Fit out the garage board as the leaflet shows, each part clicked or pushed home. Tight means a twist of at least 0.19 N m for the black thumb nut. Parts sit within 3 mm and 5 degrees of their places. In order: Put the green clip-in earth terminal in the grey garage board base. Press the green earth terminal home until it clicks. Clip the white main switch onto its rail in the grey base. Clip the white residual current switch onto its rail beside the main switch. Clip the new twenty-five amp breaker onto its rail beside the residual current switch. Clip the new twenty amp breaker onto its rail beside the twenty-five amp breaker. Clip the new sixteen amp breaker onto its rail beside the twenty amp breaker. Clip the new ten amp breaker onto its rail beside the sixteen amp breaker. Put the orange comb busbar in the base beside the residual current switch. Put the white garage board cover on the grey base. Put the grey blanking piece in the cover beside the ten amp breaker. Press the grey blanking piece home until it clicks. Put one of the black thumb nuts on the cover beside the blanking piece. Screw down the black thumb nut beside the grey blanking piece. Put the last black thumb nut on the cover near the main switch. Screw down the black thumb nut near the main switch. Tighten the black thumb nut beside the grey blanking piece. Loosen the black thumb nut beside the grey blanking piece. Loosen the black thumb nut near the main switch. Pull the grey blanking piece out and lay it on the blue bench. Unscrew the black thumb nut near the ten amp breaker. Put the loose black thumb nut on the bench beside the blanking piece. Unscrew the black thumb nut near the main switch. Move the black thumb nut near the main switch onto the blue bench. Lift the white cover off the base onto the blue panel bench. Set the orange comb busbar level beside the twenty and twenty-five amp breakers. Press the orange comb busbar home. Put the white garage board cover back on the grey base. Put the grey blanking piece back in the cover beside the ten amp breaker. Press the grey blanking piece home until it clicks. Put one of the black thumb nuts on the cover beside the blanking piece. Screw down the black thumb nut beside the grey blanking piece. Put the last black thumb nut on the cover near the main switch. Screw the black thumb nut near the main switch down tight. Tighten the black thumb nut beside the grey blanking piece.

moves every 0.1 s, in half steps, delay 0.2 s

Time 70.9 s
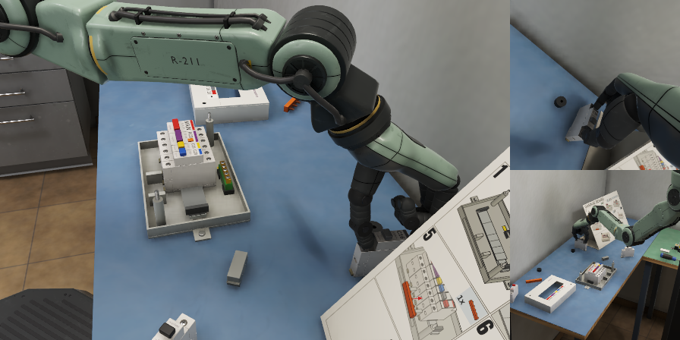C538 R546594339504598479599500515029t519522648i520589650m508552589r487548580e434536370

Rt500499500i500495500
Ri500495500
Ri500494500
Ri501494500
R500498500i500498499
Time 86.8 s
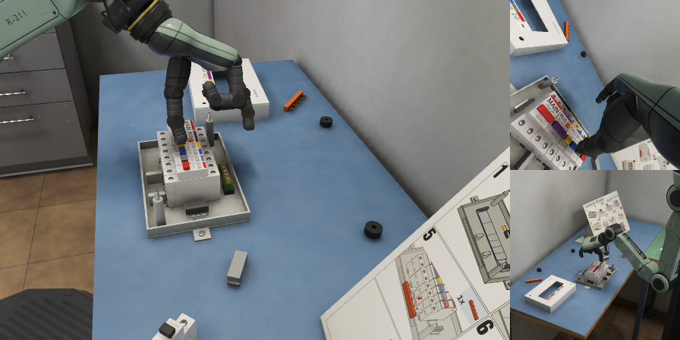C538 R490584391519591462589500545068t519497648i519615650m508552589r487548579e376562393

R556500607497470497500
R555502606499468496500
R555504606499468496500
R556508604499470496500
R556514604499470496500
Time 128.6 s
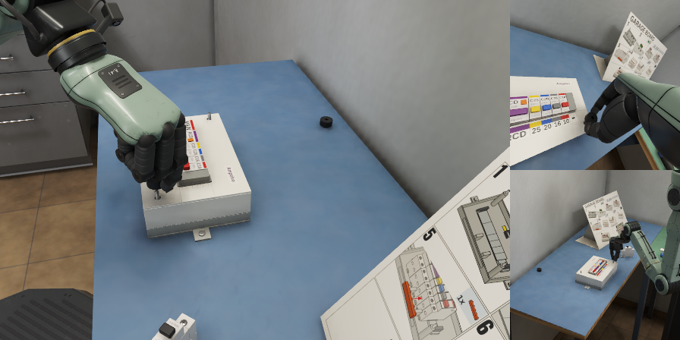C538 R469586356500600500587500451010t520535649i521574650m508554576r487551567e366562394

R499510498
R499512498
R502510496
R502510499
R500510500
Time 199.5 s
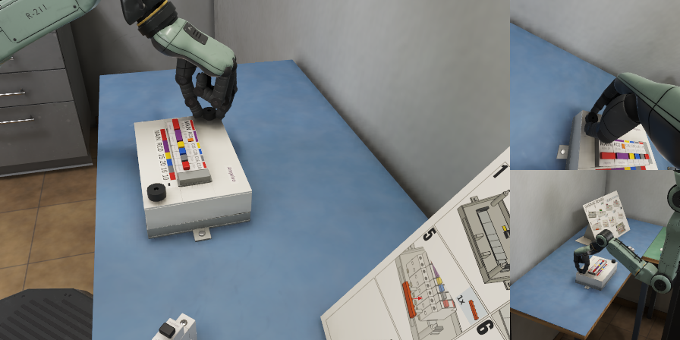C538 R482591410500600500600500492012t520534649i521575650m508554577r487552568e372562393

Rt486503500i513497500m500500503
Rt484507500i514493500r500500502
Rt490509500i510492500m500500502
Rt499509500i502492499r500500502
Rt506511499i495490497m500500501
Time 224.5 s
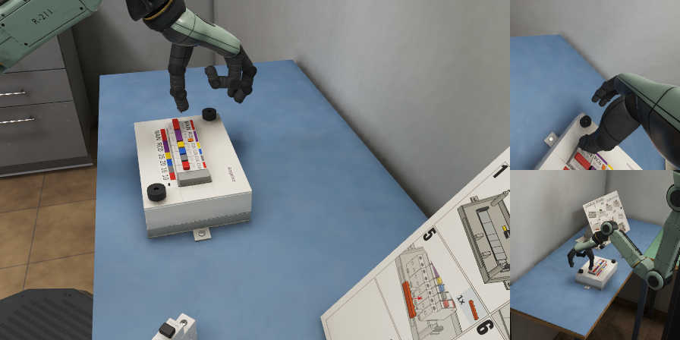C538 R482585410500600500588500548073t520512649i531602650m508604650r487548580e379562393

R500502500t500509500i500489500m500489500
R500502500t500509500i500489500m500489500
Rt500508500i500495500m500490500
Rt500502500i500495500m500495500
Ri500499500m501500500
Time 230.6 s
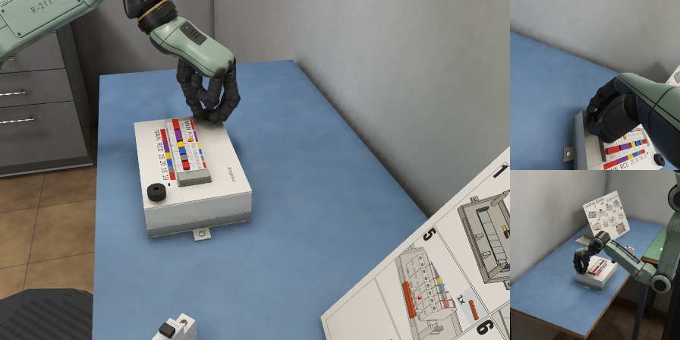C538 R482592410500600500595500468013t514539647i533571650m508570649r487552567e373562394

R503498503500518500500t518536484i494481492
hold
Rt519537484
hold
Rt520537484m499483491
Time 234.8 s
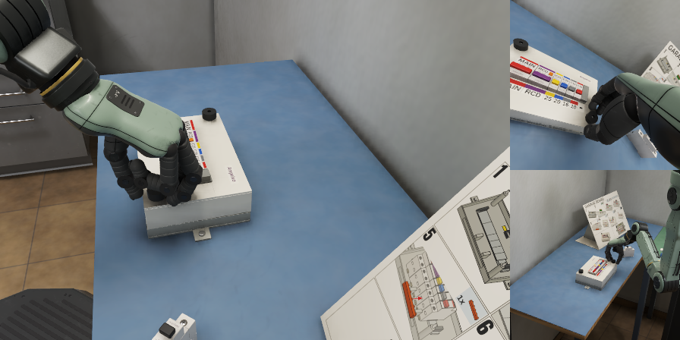C538 R468591356500600500600500500029t519532649i531580650m508580650r487549579e369562393

Rt500505500i500495500m500494500
Rt500500499i500495500m500494500
Rt501502499i499499500m500499499
Rt502516496i498494498m500494497r500500499
Rt503530490i498487495m500488494r500500496
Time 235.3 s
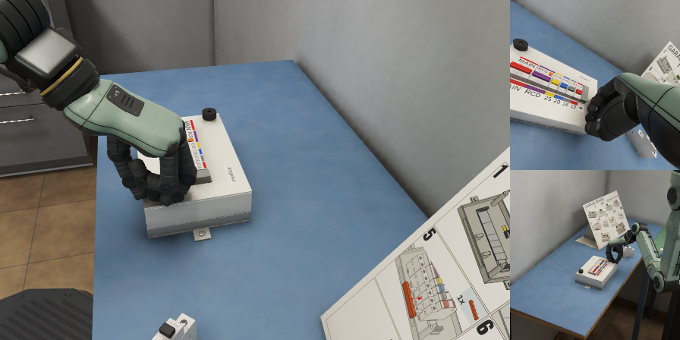C538 R468591356500600500600500500019t519536649i531575650m508573651r487549579e369562393

Rt505540483i497481493m499482491
Ri497481493r500500496
Ri497480492r500500497
Rr500500497
Rr500501497
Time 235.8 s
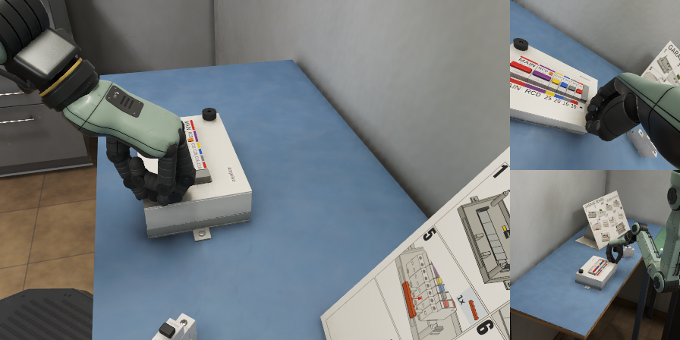C538 R468592355500600500600500500014t519539648i532574650m507570649r487549574e369562393

R501498502500508500500
R501498502500524500500m500485493r500501497
R501498502500536500500
R501498502500540500500i495481493r500501497
R501498502499540498500
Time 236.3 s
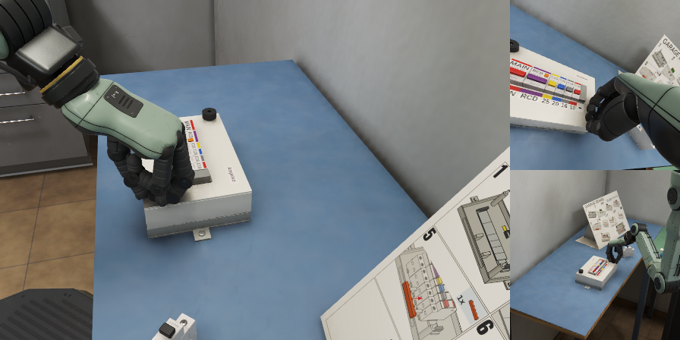C538 R468592355499600500599501484013t517540648i533573650m508570649r487550570e366562394

R503498500499540498500
R503498500500542500500
R503498500500542500500t511538484r500501499
R502498499500540500500
R502498499500540500500t514538483m498482491
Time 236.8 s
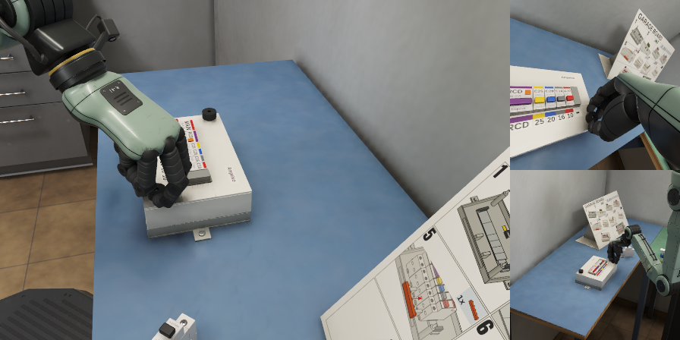C538 R468592356500600500586500448013t513540648i533572649m509571650r487551568e363562395

R502498499500534500500
R502498499500518500500
Rt515538484
hold
Rt516538483i495481492m500485492
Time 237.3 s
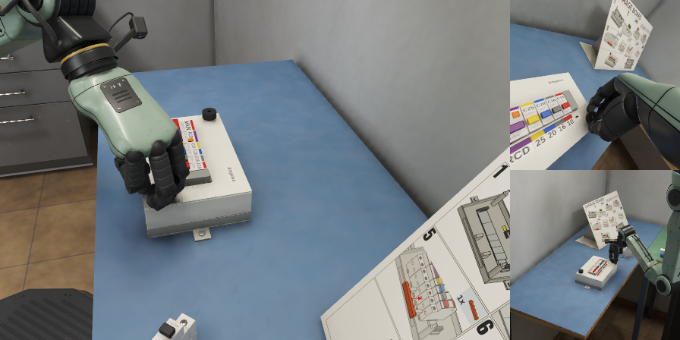C538 R468592356500600500572500431012t513540648i533573650m506570649r487552567e364562394

Ri495480492m501488494
hold
R504498499500510500500
R506498500500528500500
R507498502500542500500t516538483i495479491
R507498502499548498500
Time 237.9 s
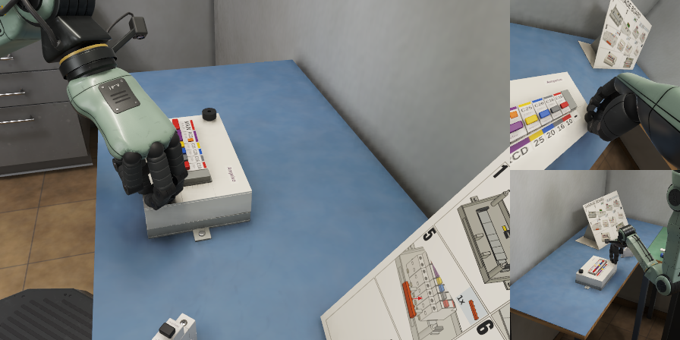C538 R468592356500600501568500427011t515540648i533573650m508568648r487552567e365562394

R507498502499538498500
R506498500500520500500t519538483
hold
hold
Rt517531487i495483493m499490495
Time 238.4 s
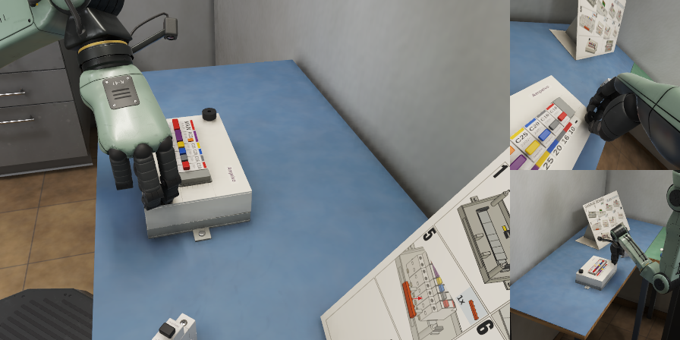C538 R468592356500600500544500410011t513541648i533573649m508568648r487552567e370562393

R506496500t507512497i498493498m500496498
Rt500499500i501500500m501500500
Ri500501500m500500499
Rt501500500i500501500m500500499
Rt502500500i500501500m500501500
R504494502t502499500i500503500m500502500
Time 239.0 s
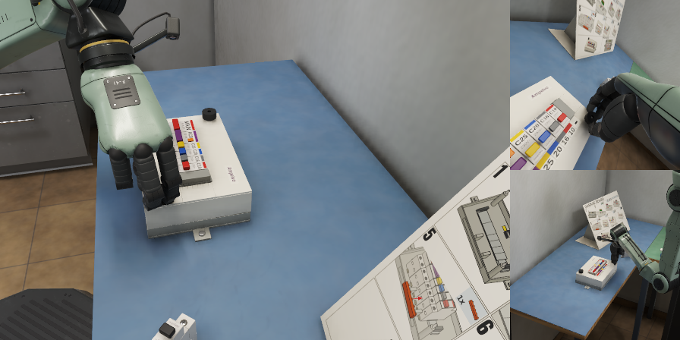C538 R468592356500600500544500410015t512538648i533574650m508570648r487552567e370562393

R504490502t504494500i499507500m500507501r500499503
R503476500t506491500i499509500m500512500r500498506
R500462500500498500500t507488500i498510500m499516500r500499506
R490452503498488501500t504490500i499511500m500513500r500499507
R476446509498474501500i499507500m500507500r500499506
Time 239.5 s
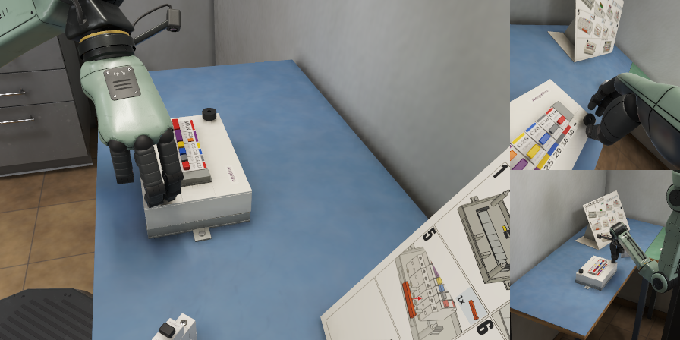C538 R468586356501600500544500410036t518528648i532584650m508583649r487550572e372562392

R462442514500460500500i500503500m500502500r500498505
R453440516501452502500i500499500r500499503
R456450516501456502500m500500501
R466466513500462500500
R475482511500470500500
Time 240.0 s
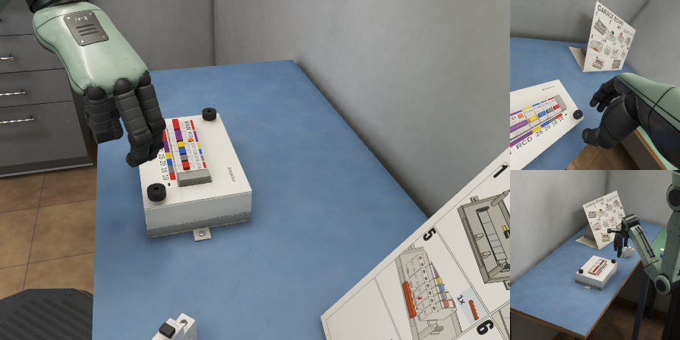C538 R459571359500600500573500431049t520522648i531590650m508590649r487548579e364562394

R481490508501478502500
R490496503501488502500
hold
hold
hold
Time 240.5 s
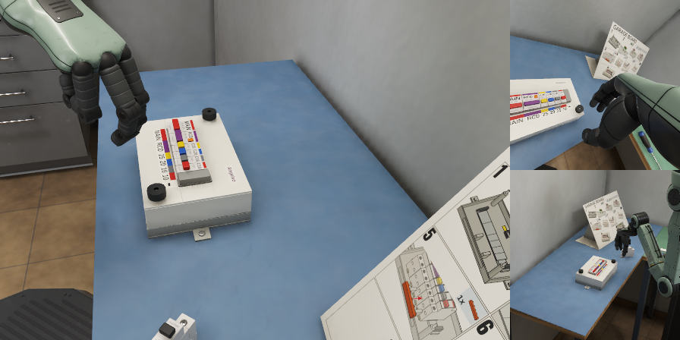C538 R454568361500600500584500445049t520522648i531590650m508590650r487548579e361562396

R522512492500518500500t500501501i500498500m500498500
R544528484500536500500t500504501i500495500m500494500
R557548481500544500500
R559564480500544500500t500505500i500495500m500494500
R542562485499532498500t500501500i499500500m500499500
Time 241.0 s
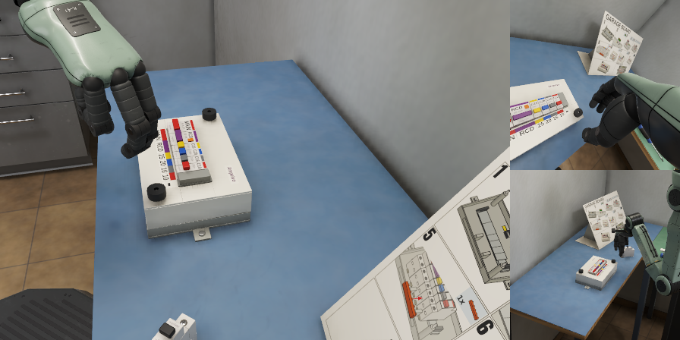C538 R462575358500600500569501428041t520525649i531586650m508585650r487548579e367562393

R522548492499518498500t500510498i499496499m500495498r500500499
R507526496499508498500t500501500i500499500m500499500r500500501
Rt500503499i500499500m500498500r500500501
Rt501511497i500495499m500495498r500500498
Rt500501500i500499500m500499500r500500499
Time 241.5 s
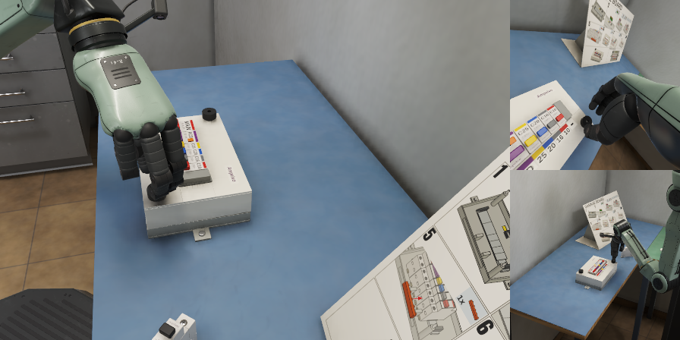C538 R469585356500600500556500417032t520530648i531583650m508581650r487548580e370562393

R500504500t499496501i500501501m500503501r500500501
R498516501t499493502r500500501
R497528500
R497530500
R500524500
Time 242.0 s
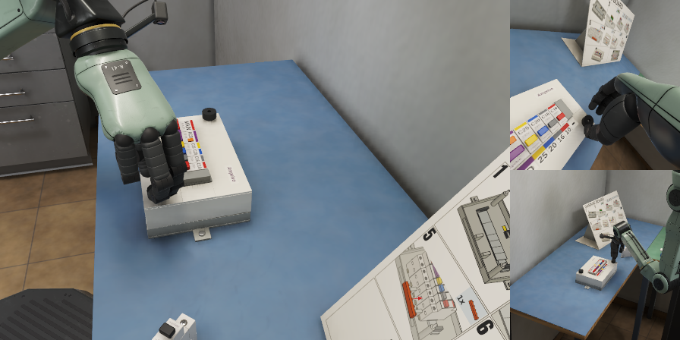C538 R468588356500600500556500417033t519530649i531582650m508582650r487548580e369562393

R500512500
hold
hold
Rt500505500i500495500m500496500
Rt500506500i500494500m500495500
Rt500506500i500494500m500495500
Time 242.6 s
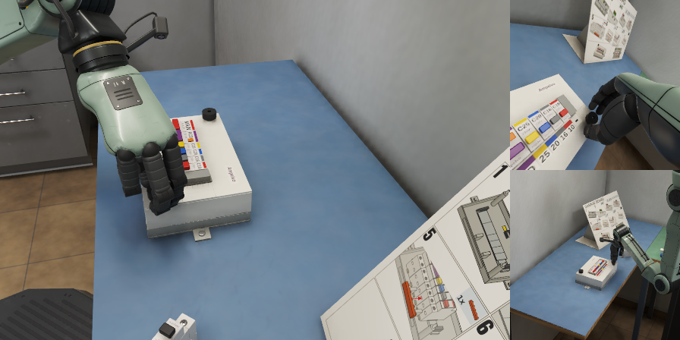C538 R468592356500600500556500417033t519530649i531582650m508582650r487548579e367562393

Rt500505500i500494500m500495500
Rt500500499i500494500m500495500
Rt500499500i500493500m500495500
Ri500499499m500495500
Rm500494500
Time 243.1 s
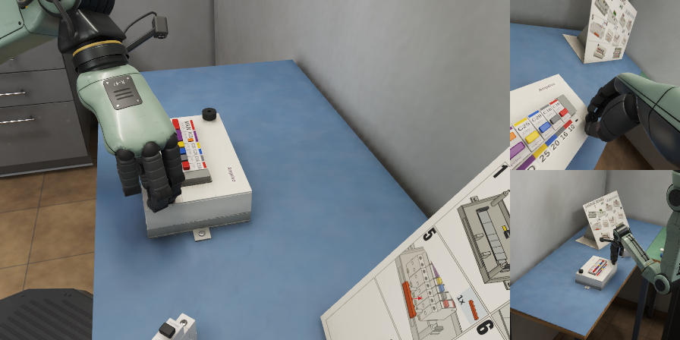C538 R468591356500600500556500417020t519535649i531574651m508574650r487548579e368562393

Rt500503500i500495499m500499500
Rt502518495i498487497m499493496r500500498
Rt503533488i497480494m499486492r500500496
Rt505542481i495476490m499480489
Rm499481490r500500496
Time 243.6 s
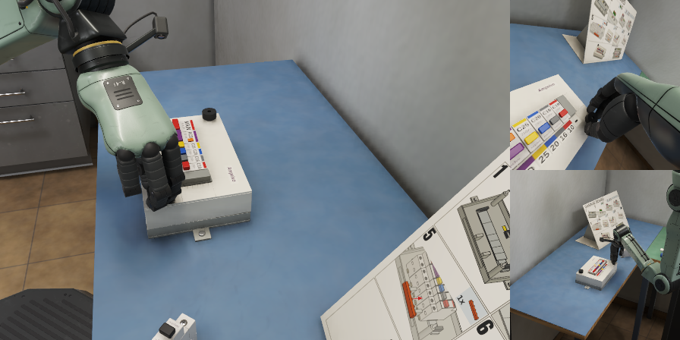C538 R468592356500600500556500417016t519536649i531571651m508571650r487548578e368562393

Rt505541482i495475490m498480490r500500497
Rr500500497
Rr500501497
R501502502503490500500
R501502502501470502500i492477490m497481490r500501497
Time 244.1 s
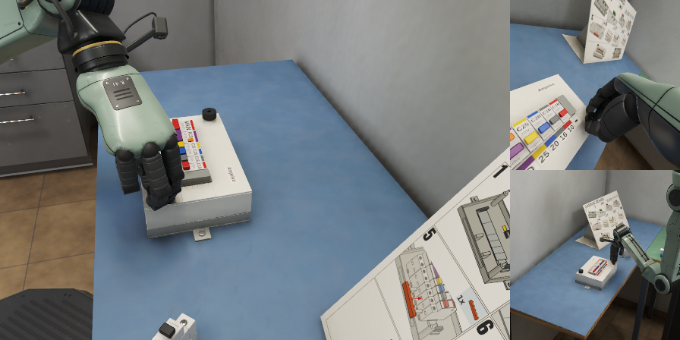C538 R468591356500600500556499417014t520537649i534570651m510570649r487549573e367562393

R501502502500456500500
R500502503500454500500t504542481r500501497
R498502501500454500500
R498502501500452500500t501541481i498473488m500484491r500502499
R498502501500452500500
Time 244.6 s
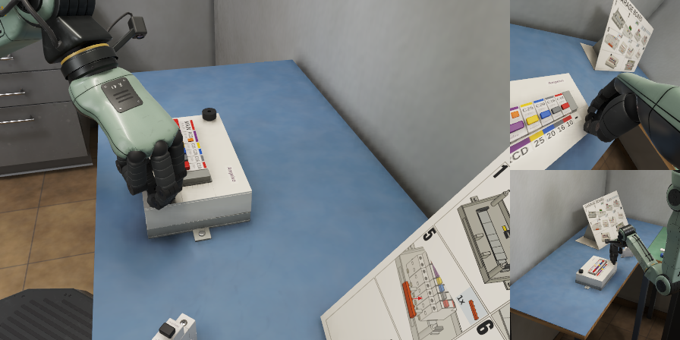C538 R468591356500600500579500438014t524537649i528573651m507567649r487550568e364562395

R500502503501452502500t495541482i499471488m500487493
R500502503500452503500t493540482i500472489
R501502504500452503500
R501502504500452503500t491540482
R501502504501452502500
